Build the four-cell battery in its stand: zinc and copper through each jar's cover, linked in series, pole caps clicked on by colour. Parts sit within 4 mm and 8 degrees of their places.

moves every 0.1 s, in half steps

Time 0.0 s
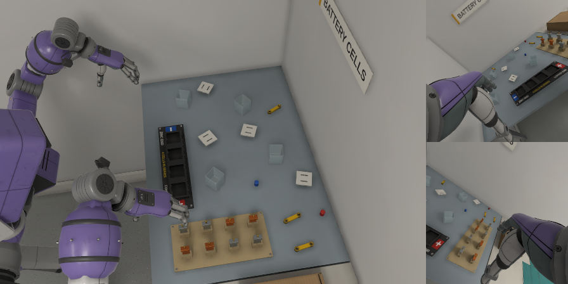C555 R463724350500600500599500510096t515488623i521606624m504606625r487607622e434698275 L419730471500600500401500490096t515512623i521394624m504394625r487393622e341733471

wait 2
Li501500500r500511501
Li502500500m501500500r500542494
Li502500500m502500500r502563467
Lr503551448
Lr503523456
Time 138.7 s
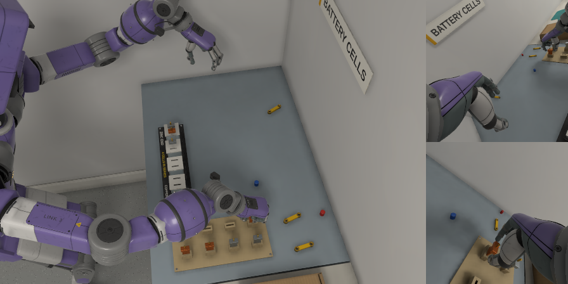C555 R525779373500600500599500515020t515522625i515571626m506544574r490540566e438713331 L488723483500600500404500528059t515490624i524416625m507416625r490460566e405717495

Ri500493500
Rt500505500i500493500
Rt500504500i501493500
Rt500505500
Rt500503499i500494498
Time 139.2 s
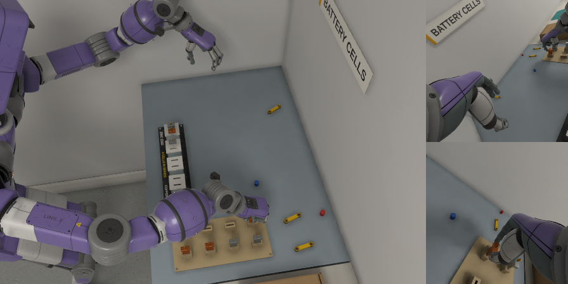C555 R525779373500600500599500515012t515528625i515565627m506544574r490540566e438713331 L488723483500600500404500528059t515490624i524416625m507416625r490460566e405717495

Rt501508498i501490497m500500498r500500498
Rt501512496i502486495m500500497r500500497
Rt501513496m500500497
R500496500t501514496i502486496m500500497r500500497
R500480500m500500497r500500497
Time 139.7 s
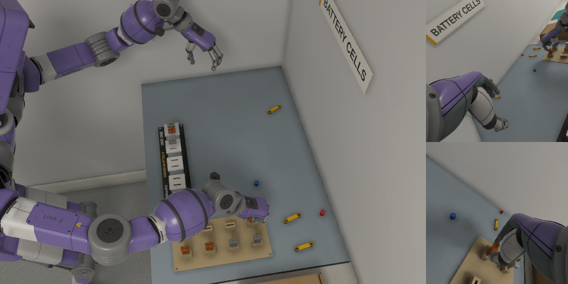C555 R525778373500600500599500515011t515528624i515563625m506544570r490540562e438713331 L488723483500600500404500528059t515490624i524416625m507416625r490460566e405717495

R500462500m500500497
R496454503i502487496m500500497r500500497
R492460507
R481470520t501513497m500500497r500501497
R467480535
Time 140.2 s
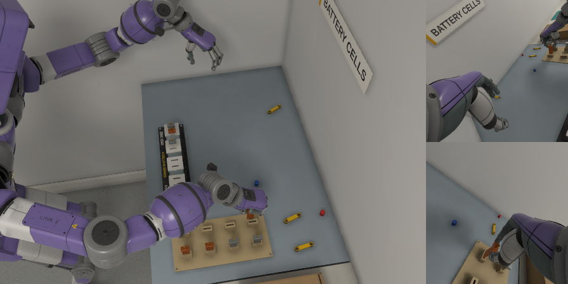C555 R522769376500600500599500515011t515527624i515563626m506544566r490541558e438708328 L488723483500600500404500528059t515490624i524416625m507416625r490460566e405717495

R446484553m500500497r500501498
R432482568
R424482576
R422482579497500501500m500501499r500501499
R421480581
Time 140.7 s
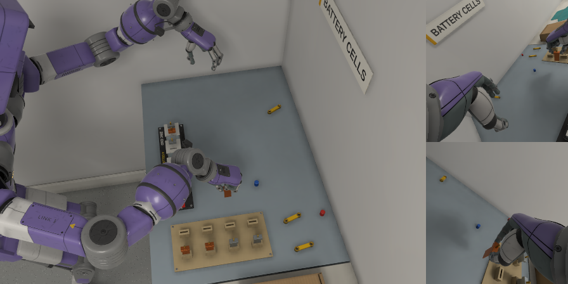C555 R504764394501600499599500515012t515527624i515563626m507545563r490542556e438706327 L488723483500600500404500528059t515490624i524416625m507416625r490460566e405717495

R421478581
R422480579
R422480579
R422480579
R422480579498500499500
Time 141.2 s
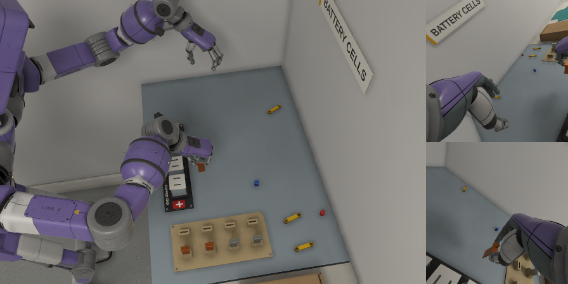C555 R483759414501600498599500515012t515527624i515563626m507545563r490542556e441704336 L488723483500600500404500528059t515490624i524416625m507416625r490460566e405717495

R422480579
R419480580
R423480577499500502500
R428484571
R445488555
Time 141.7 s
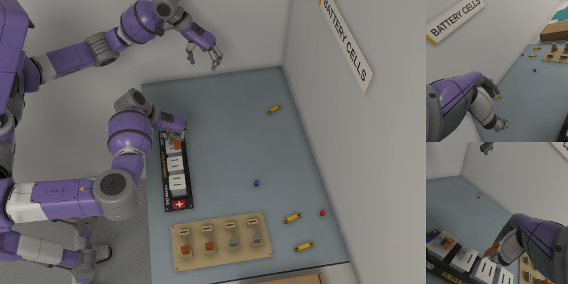C555 R464755433501600497599500514012t515527624i515563626m507545563r490542556e441702353 L488723483500600500404500528059t515490624i524416625m507416625r490460566e405717495

R460494540
R480506521
R491516509
R499514502
hold
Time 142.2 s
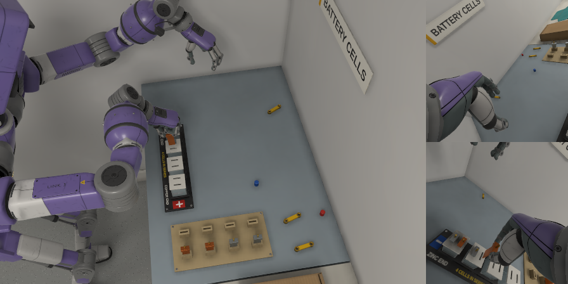C555 R460756437501600498599500514012t515527624i515563626m507545563r490542556e441703359 L488723483500600500404500528059t515490624i524416625m507416625r490460566e405717495

hold
hold
R500502500497500501500
R504506502496500503500
R505510503498500504500
R504512502
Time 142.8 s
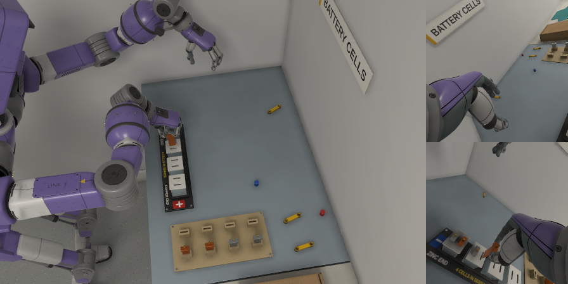C555 R460758438499600496599502514012t515527624i515563626m507545563r490542556e441703360 L488723483500600500404500528059t515490624i524416625m507416625r490460566e405717495

R501512498
R500512500
R500512500
R500512500
R500510500
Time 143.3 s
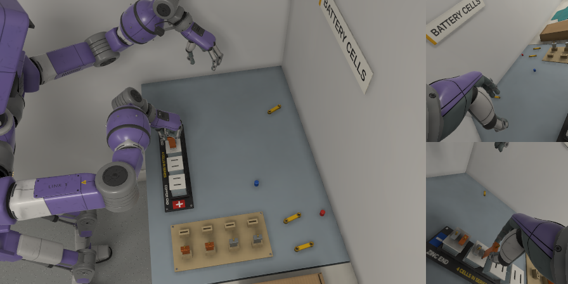C555 R460761437499600496599502514012t515527624i515563626m507545563r490542556e440705360 L488723483500600500404500528059t515490624i524416625m507416625r490460566e405717495

R500508500
R500508500
R500508500
R500508500
R500506500
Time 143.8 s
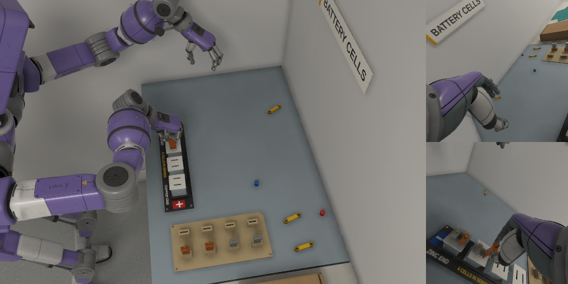C555 R460763437499600496599502514012t515527624i515563626m507545563r490542556e440706360 L488723483500600500404500528059t515490624i524416625m507416625r490460566e405717495

R500506500
hold
hold
hold
R500518500
R500536500
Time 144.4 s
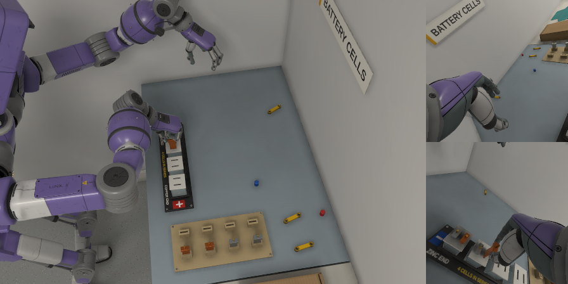C555 R460764438499600496599502514012t515527624i515563626m507545563r490542556e440707360 L488723483500600500404500528059t515490624i524416625m507416625r490460566e405717495

R500548500
R500544500
R498536499
R500522500t501511498i501491498r500501500
R500510500t500504499i500497499r500501500
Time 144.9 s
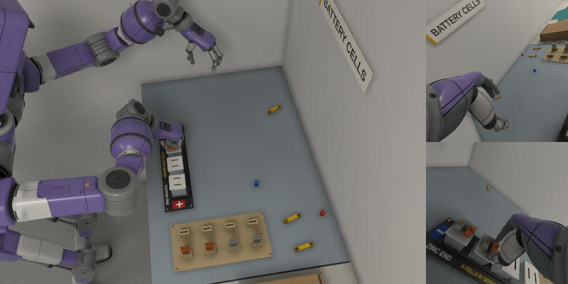C555 R461774438499600496599501514012t515527625i515563625m507545563r490543556e439712361 L488723483500600500404500528059t515490624i524416625m507416625r490460566e405717495

Rt500499500i500501500r500499500
Ri500502500r500499500
Rt500499499i500503500
Rt500499499i500504500
Rt501496500i500508501m500500502r500500502
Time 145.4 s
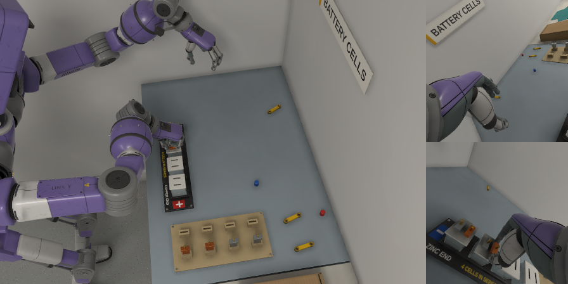C555 R460774438499600496599501514015t515524624i515564625m507545563r490542556e439712361 L488723483500600500404500528059t515490624i524416625m507416625r490460566e405717495

Ri500509501m500500504r500499505
R500502500t500499500m500500505r500498507
R500488500t500501500i500508501m500498508r500498506
R501474498m500499507r500499505
R504466493t500501500i500501500r500500503
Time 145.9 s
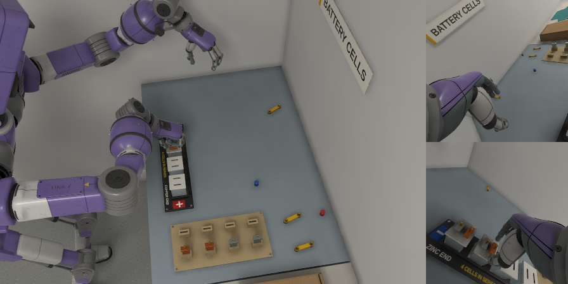C555 R460772438499600496599501514021t515522624i515574626m507543572r490540564e440710361 L488724483500600500404500528059t515490624i524416625m507416625r490460566e405717495

R508474484i500497499
R520486465m500500501
R533496445i500497500
R545500424
R551500412t500497500i500502500
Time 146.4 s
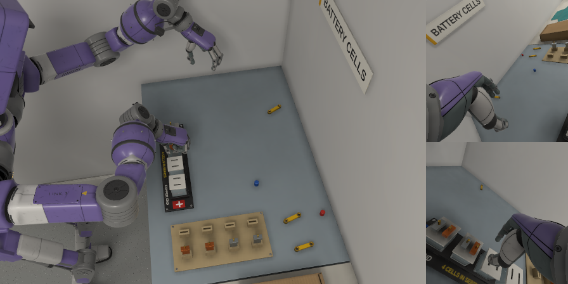C555 R465769429499600496599502514020t515523624i515571625m507543574r490540565e441708350 L488723483500600500404500528059t515490624i524416625m507416625r490460566e405717495

R556500403503500499500
R557498401
R556498403
R557500401
R556502403
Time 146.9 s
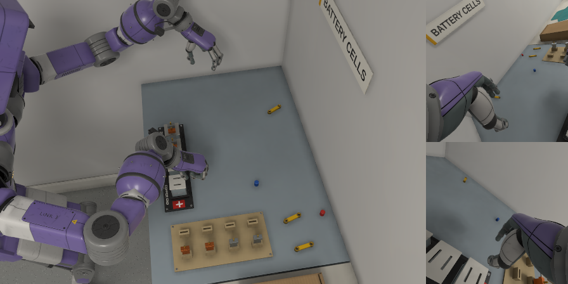C555 R481768402499600497599501515023t515520624i515573625m507544574r490540565e438705327 L488723483500600500404500528059t515490624i524416625m507416625r490460566e405717495

R555500405503502499500
R556500403
R555500405
R555500405
R556498403501500498500
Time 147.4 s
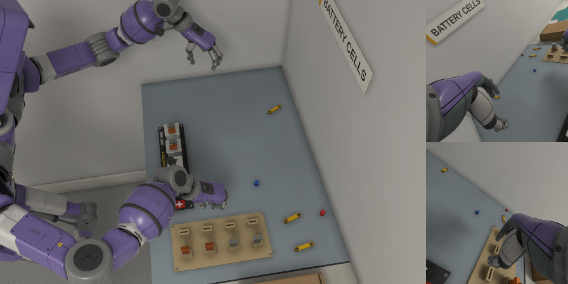C555 R496768377499600499599501514024t515520624i515573625m507544574r490540565e432704311 L488723483500600500404500528059t515490624i524416625m507416625r490460566e405717495

R556500403
R553500408
R542500427
R530502446503500499500
R518510469
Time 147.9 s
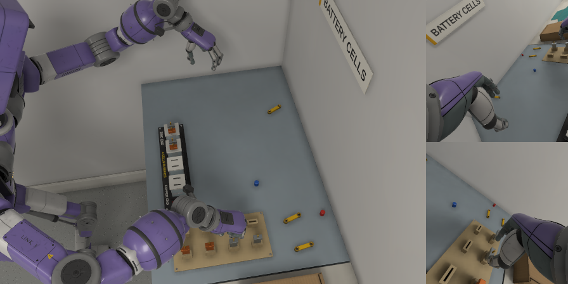C555 R508768357500600500599500514024t515520624i515573625m507544574r490540565e428704304 L488723483500600500404500528059t515490624i524416625m507416625r490460566e405717495

R510518485500500500500
hold
R501506498
hold
hold
hold
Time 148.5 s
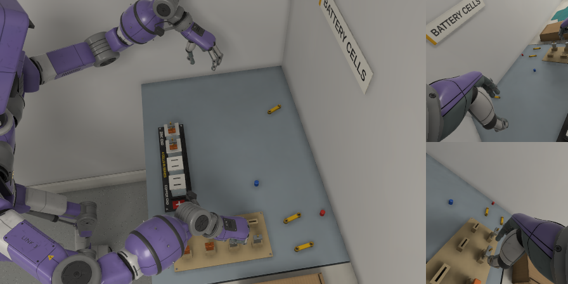C555 R509771354500600500599500514024t515520624i515573625m507544574r490540565e428705304 L488723483500600500404500528059t515490624i524416625m507416625r490460566e405717495

R500518500
R500536500
R499542502
R499532502
R500518500
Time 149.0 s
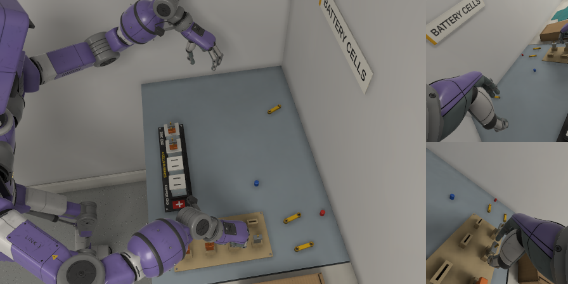C555 R509779355500600500599500514024t515520624i515573625m507544574r490540566e428709306 L488723483500600500404500528059t515490624i524416625m507416625r490460566e405717495

hold
hold
Rt500503500i500498500
Rt500505500i500496500
Rt500505500
Rt500504500i500496500
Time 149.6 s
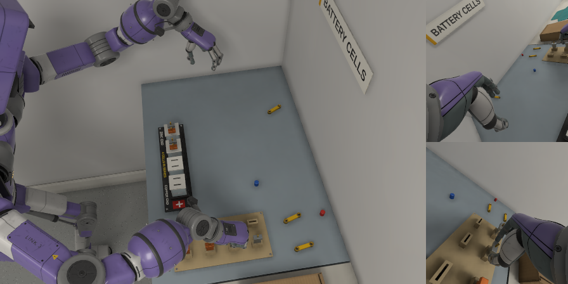C555 R509779355500600500599500514017t515525624i515570625m507544574r490540566e428709306 L488723483500600500404500528059t515490624i524416625m507416625r490460566e405717495

Rt500504500i500496500
Rt500504500i500496500
Rt500504500i500496500
Rt500501500i500496500
Rt500503499i500497499
Rt500508498i501493498m500500498r500501498
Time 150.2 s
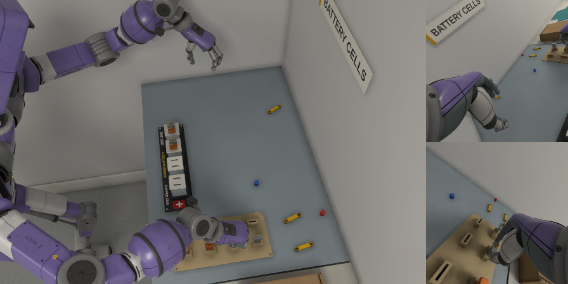C555 R509779355500600500599500514012t515527624i515566626m507544574r490540566e428709306 L488723483500600500404500528059t515490624i524416625m507416625r490460566e405717495

R500496500t501512497i502490497m500500497r500500497
R500480500i501490497m500500497r500500497
R499460502t501512497i501489497m500500497r500500497
R498454504m500500497r500500497
R493460510m500500497
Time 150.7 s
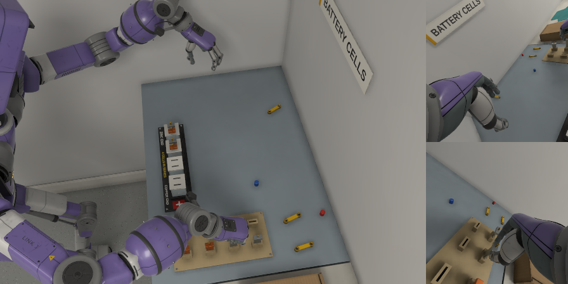C555 R509771355500600500599500514011t515529624i515565625m507544569r490540561e428706305 L488723483500600500404500528059t515490624i524416625m507416625r490460566e405717495

R482472527m500500497r500501497e501480498
R469478547
R453482570m500500497r500501497
R442480587
R438478596502500501500m500500497r500501498
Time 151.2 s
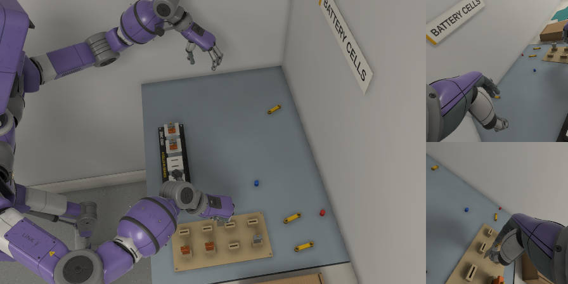C555 R498766371500600500599500514011t515529624i515565625m507544565r490542557e429703306 L488723483500600500404500528059t515490624i524416625m507416625r490460566e405717495

R437478598
R435478597
R435478597502498501500m500501499r500501500
R434478599
R434478599e528486564
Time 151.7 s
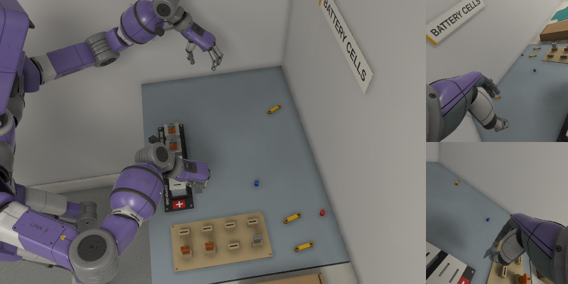C555 R481760396500600502599500515011t515529624i515565625m507545563r490543556e435703317 L488723483500600500404500528059t515490624i524416625m507416625r490460566e405717495

R434478599e527486570
R436478595
R439478594
R441480589502498501500
R452484572
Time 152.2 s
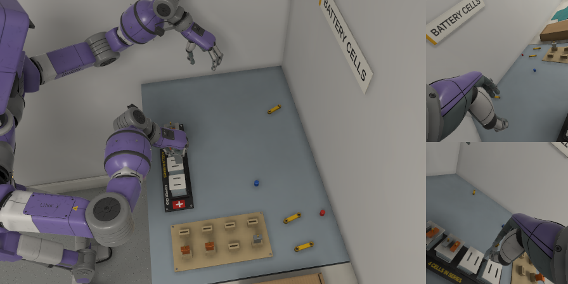C555 R465755420500600502599500515011t515529624i515565625m507545563r490543556e441700337 L488723483500600500404500528059t515490624i524416625m507416625r490460566e405717495

R465492552
R482506527
R492516512
R499514502
hold
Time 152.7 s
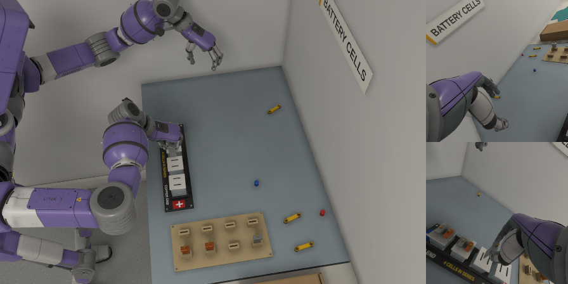C555 R462756425500600502599500515011t515529624i515565625m507545563r490543556e442701344 L488723483500600500404500528059t515490624i524416625m507416625r490460566e405717495

hold
R500500500
hold
R500504500
R501510503503500499500
R501512503
R500512500
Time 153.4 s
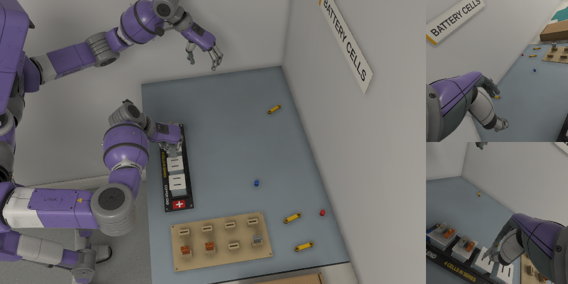C555 R462758425500600503599499515011t515529624i515565625m507545563r490543556e442702344 L488723483500600500404500528059t515490624i524416625m507416625r490460566e405717495

R501512498
R501512498
R500512500
R500512500
R500510500
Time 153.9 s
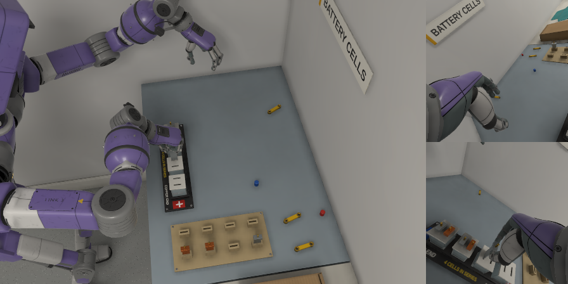C555 R462761425500600503599500515011t515529624i515565625m507545563r490543556e441704344 L488723483500600500404500528059t515490624i524416625m507416625r490460566e405717495

R500506500
R500506500
R500506500
R500508500
R500506500
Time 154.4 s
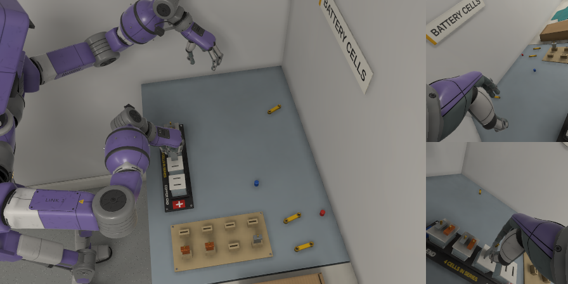C555 R462763425500600503599499515011t515529624i515565625m507545563r490543556e441705344 L488723483500600500404500528059t515490624i524416625m507416625r490460566e405717495

hold
hold
hold
R500518500
R500536500
R500548500
